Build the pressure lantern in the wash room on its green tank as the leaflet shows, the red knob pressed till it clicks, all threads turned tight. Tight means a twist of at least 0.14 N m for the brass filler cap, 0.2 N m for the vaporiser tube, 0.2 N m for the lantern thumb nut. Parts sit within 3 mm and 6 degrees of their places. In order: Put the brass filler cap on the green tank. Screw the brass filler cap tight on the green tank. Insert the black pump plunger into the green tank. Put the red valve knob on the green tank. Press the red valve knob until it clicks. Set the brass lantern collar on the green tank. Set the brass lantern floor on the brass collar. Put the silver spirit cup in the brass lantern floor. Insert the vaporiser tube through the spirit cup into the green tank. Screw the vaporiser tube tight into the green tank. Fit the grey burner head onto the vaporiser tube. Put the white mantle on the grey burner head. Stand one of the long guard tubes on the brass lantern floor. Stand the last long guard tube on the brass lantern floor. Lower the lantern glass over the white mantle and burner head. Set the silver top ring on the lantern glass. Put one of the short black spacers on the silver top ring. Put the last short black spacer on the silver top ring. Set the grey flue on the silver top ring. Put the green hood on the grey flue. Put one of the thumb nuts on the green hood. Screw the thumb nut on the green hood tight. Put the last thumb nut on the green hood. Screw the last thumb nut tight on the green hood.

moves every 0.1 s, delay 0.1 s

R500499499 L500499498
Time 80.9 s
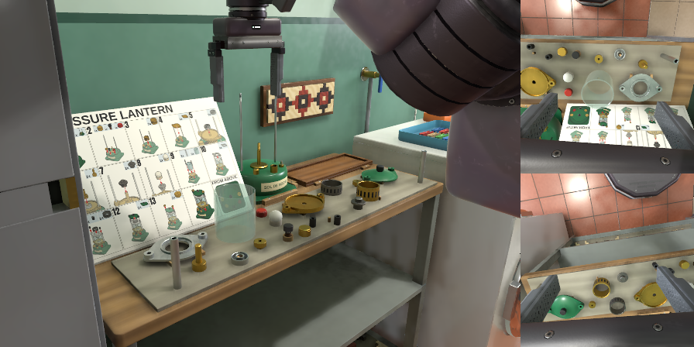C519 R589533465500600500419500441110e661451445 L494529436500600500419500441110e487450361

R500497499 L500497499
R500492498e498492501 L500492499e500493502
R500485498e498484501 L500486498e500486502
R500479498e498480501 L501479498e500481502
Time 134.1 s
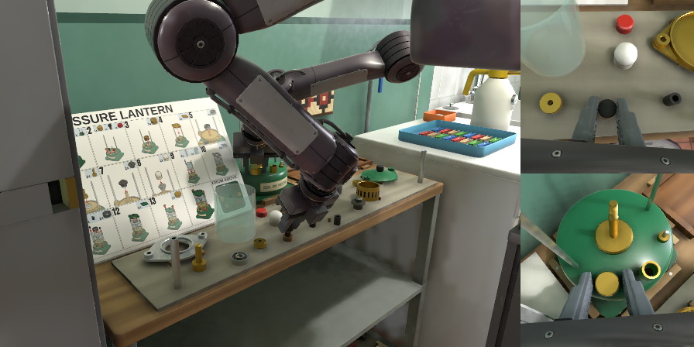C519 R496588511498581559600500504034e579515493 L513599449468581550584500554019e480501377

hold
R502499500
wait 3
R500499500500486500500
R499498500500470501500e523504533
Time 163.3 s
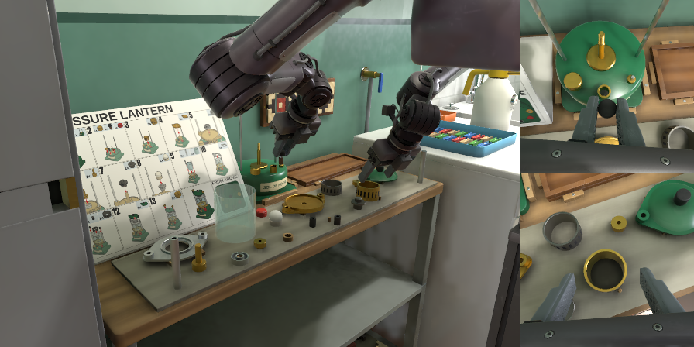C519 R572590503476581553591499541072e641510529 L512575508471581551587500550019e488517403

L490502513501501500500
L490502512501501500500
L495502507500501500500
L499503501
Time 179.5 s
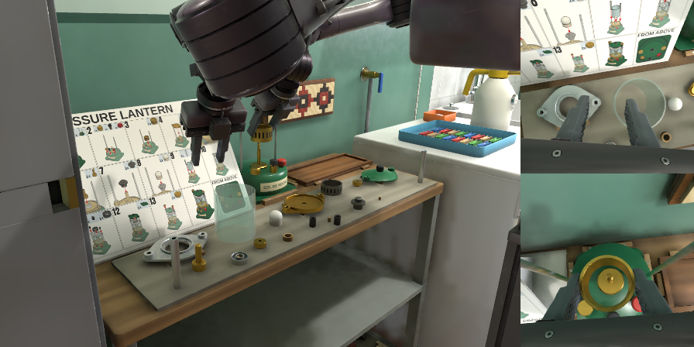C519 R498565523464581546578500562057e588487526 L472562448482590539591500542040e496499347

hold
hold
hold
hold
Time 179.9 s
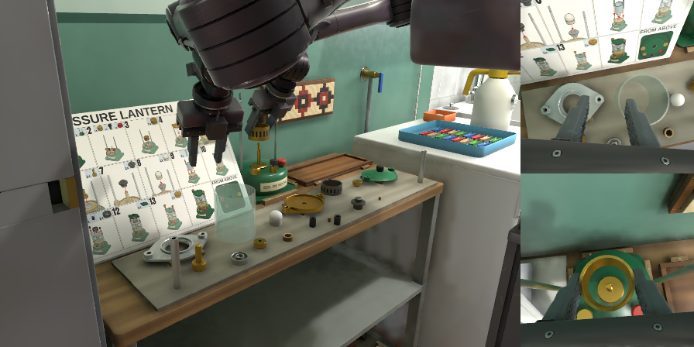C519 R497564525463581546578500562057e588487526 L472561446483591538591500541040e496499346

hold
L502499499
R503499500
L502499499
hold
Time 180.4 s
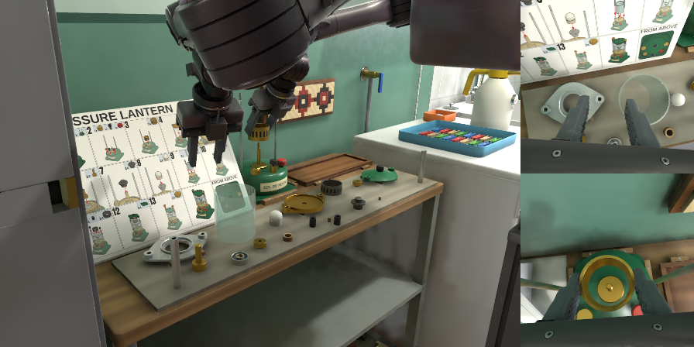C519 R497565525464581546578500562057e588487526 L472562446483591538591500542040e496499346

hold
R501501500
R501504500
R501506500
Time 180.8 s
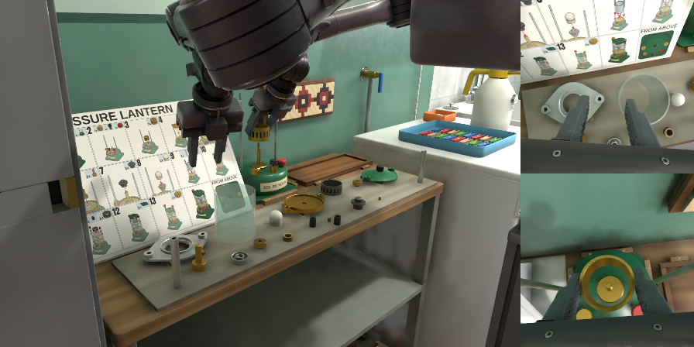C519 R497565525464581546578500562057e588487526 L472562446483591538591500542040e496499346

R501507499
R502510499
R502514500
R501521500
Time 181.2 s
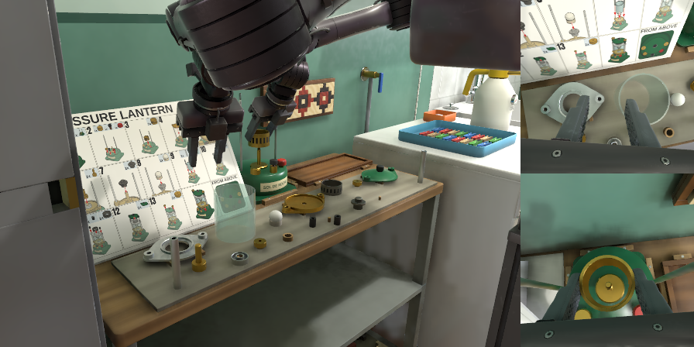C519 R497570525464581546578500562057e588488525 L472562446483591538591500542040e496499346

R501527499
R502526499
R502521500
R502515500
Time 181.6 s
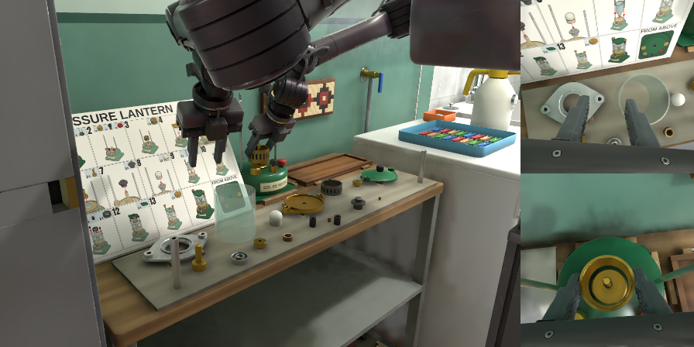C519 R497581525464581546578500562057e587493523 L472562446483591538591500542040e496499346

R501509500
hold
R502501499
hold
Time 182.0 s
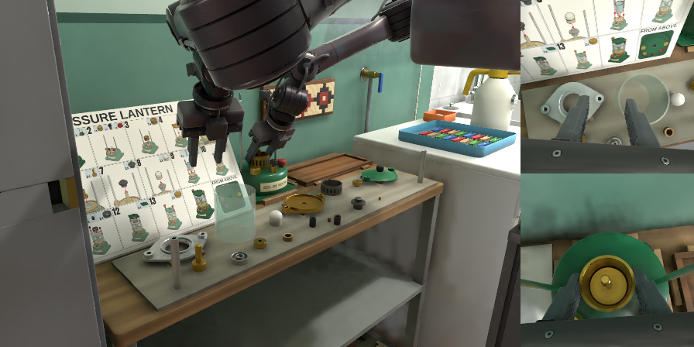C519 R497584526463581546578500562057e587495522 L472562446483591538591500542040e496498346

hold
R502501499500500500510
hold
hold
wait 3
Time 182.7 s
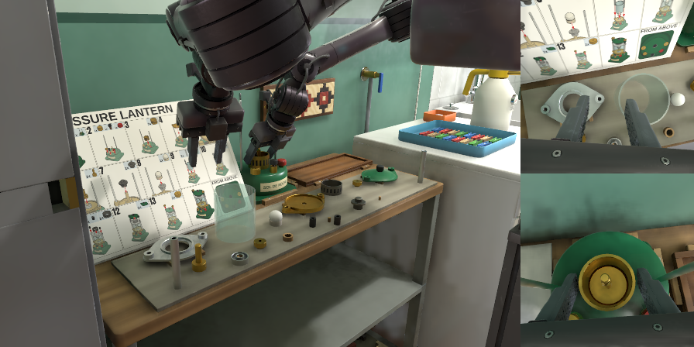C519 R497585525464581546578500562066e587495522 L472562446483591538591500542040e496499346

hold
hold
R502498500
hold
R503495498
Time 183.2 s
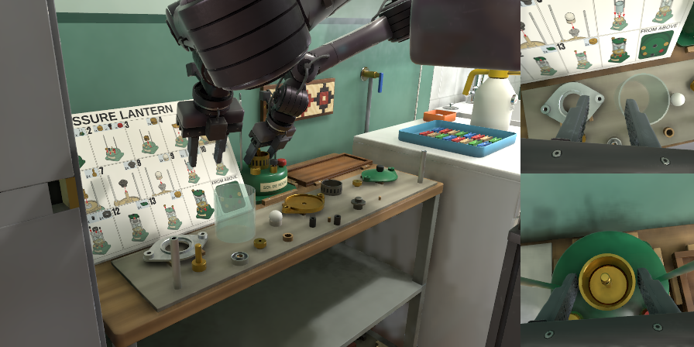C519 R497585525464581546578500562067e587495522 L472562446483591538591500542040e496499346

R505490495
R510484489 L505501502499503501540
R516479483499499500500 L511504506498508501540
R525481478499498499500 L519508514496516502540
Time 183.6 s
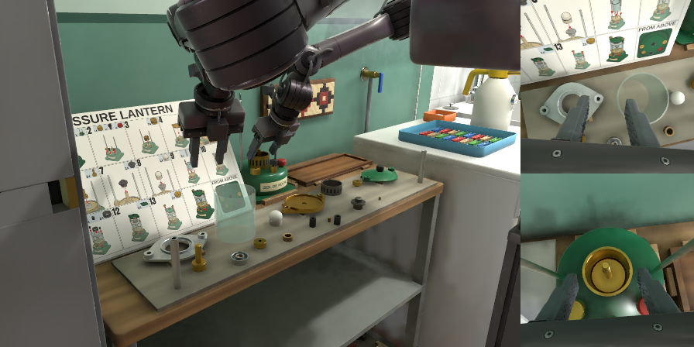C519 R500580521463581546578500563067e588494524 L473562447484591538592501538040e496499346

R537489474498497498500 L529514522494524503540
R548493482497495497500 L536518527492529504540
R556491502497495497500 L539519530492531504540e487525545
R560489516497495497500e551483527 L540519531492533504529e483515550
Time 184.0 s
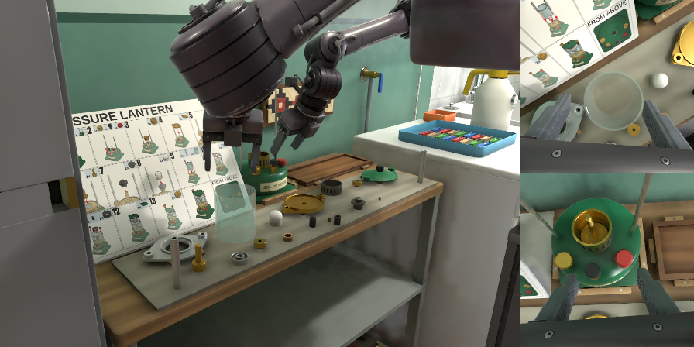C519 R517574513463583541574500567067e598493530 L486569457493594533600507501088e492506358

R560489519497495497500e556479524 L539520529491533504500e485511553
R560488518497495497500 L539520528491532504500e488508557
R560488518497495497500 L539519528491532503500e490504560
R559488518497495497500 L538519527491532503500e493499564
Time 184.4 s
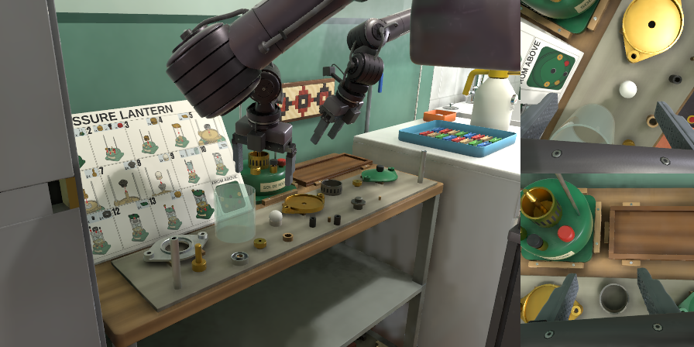C519 R544569522464587534569500573067e623485540 L503579470501598521587510451110e485512381

R559488518497495497500 L537520527491532504500e497495566
R557488517498495497500 L536519527492531504500e503491567
R554489516498496497500 L535518527492531504500e509486568
R543490513498497498500 L529516522493526503500e512484559
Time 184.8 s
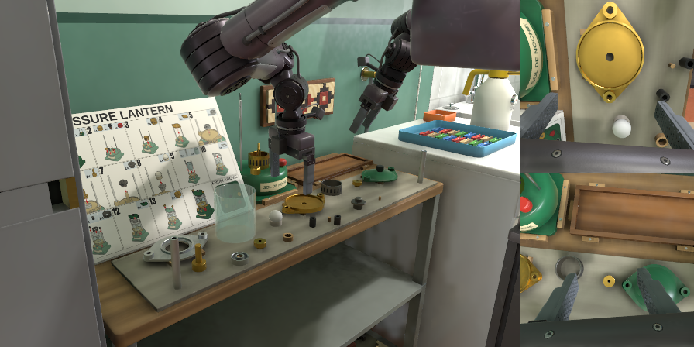C519 R569564529465589528563500578067e656476537 L519588483502600507553505415110e484510409

R529494508499498498500 L520511514495518502500e511487542
R515496504 L510506507498510501500e507492523
R504498501500499499500 L503502501499504500500e503496509
hold
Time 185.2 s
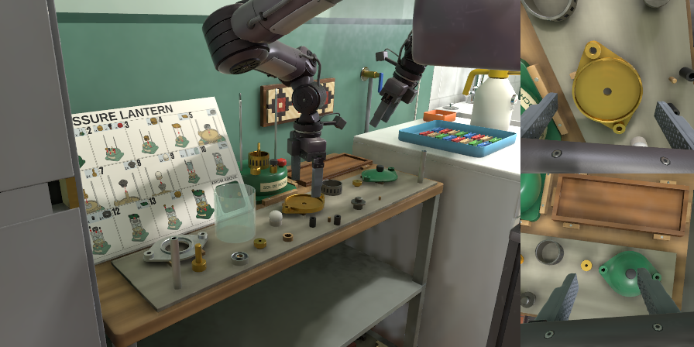C519 R580562533466590526561500579067e673473529 L527592489499600500531500405110e489504429

R500500498
hold
hold
R501499499 L500505499
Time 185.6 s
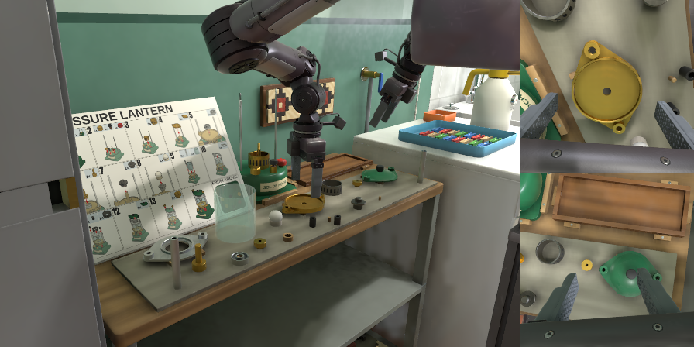C519 R580562533466591525560500580067e674473529 L527592489500600500530500405110e489504429

L500510499e500499502
L500514498e500497504
L500516499501499500500e502500503
L500515499
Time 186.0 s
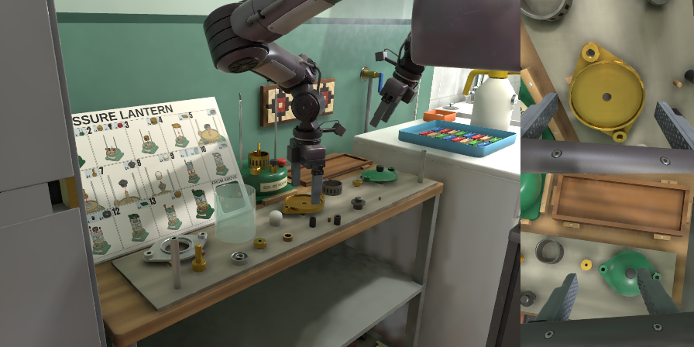C519 R580562533466591525560500580067e674473529 L527597489500600500530500405110e489504430

L500513498
L500511498
L500509499
hold
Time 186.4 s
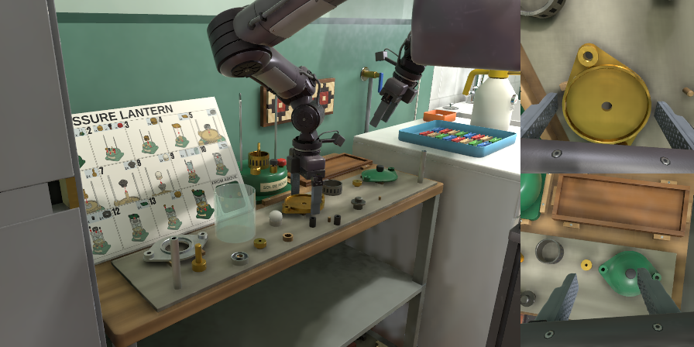C519 R580562533466591525560500580067e674473529 L527603489500600500531500405110e491506430

L500501499
L500500499500500500481
hold
hold
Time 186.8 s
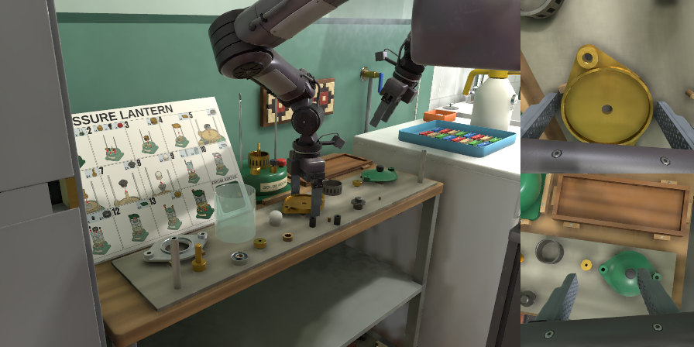C519 R580562533466591525560500580067e674473529 L527604489500600500531500405110e491506431

hold
hold
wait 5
L498499498
hold
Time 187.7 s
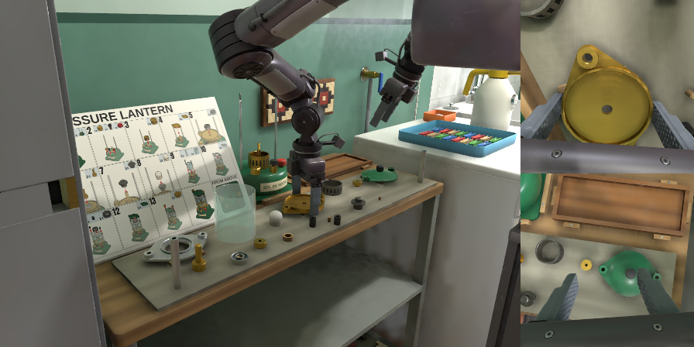C519 R580562533466591525560500580067e674473529 L527604489500600500531500405097e491506431

hold
hold
L500492499
L500483500
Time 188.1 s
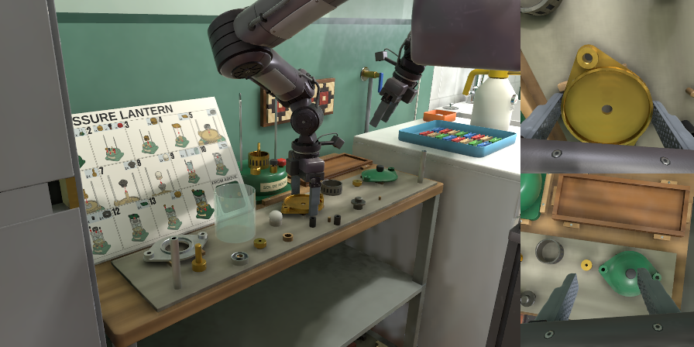C519 R580562533466591525560500580067e674473529 L526604489500600500531500405097e491506430

L497473503
L493465508e491474509
L487458514e489456517
L482452519500501500500e492450519
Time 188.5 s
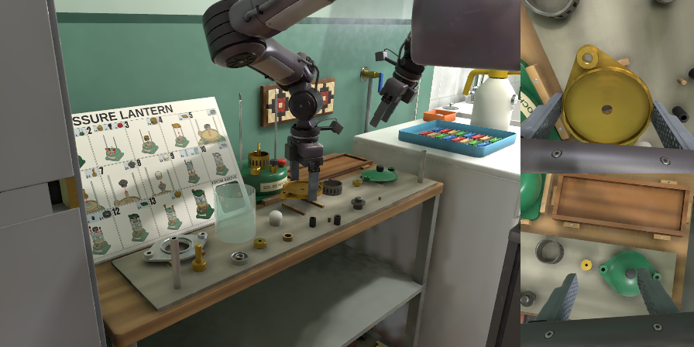C519 R580561533466591525560500580067e674473529 L525593491500600500531500405097e488500432

L480450522e496447518
L480450522e500447516
L479449522e504447514
L479449522500501500500e509445513
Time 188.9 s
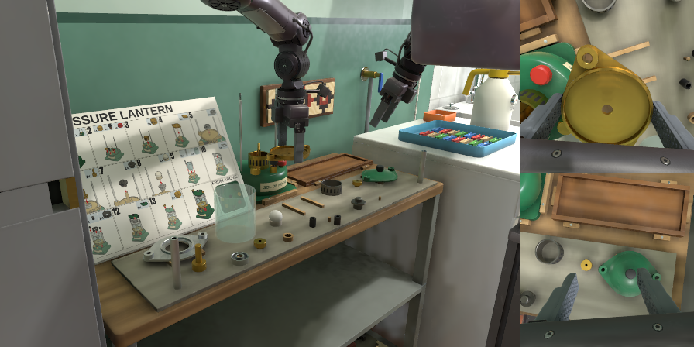C519 R580562533466591525560500580067e674472529 L516572501500600500530500405097e485476439

L480449522e513453512
L480450522e515462510
L481453521e516467509
L483459517e517472509
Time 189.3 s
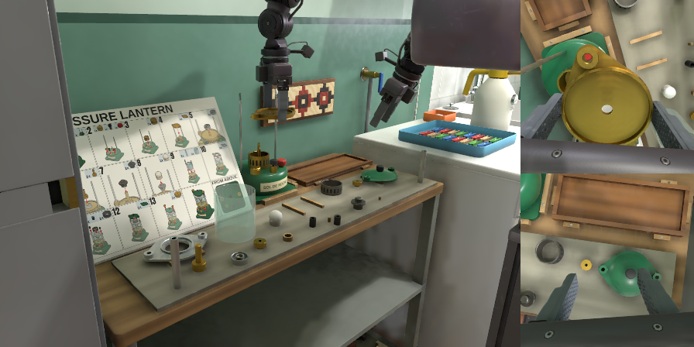C519 R580562533466591525560500580067e674473529 L508552510500600500529500404097e490455443

L488470512e516479508
L493481507e512487506
L497491502e506496504
hold
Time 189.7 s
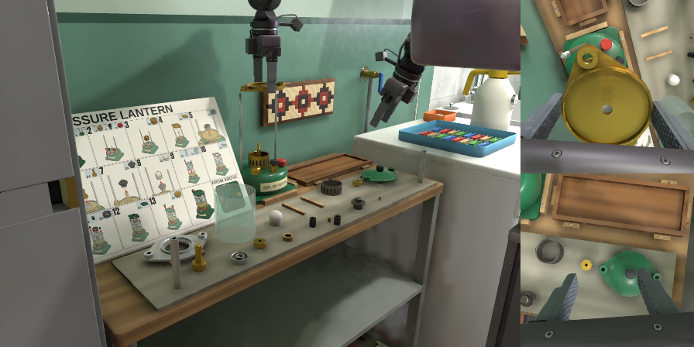C519 R580562533466591525560500580067e674473529 L502536518500600500529500404097e496445446

L500500498
hold
hold
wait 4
L498501503
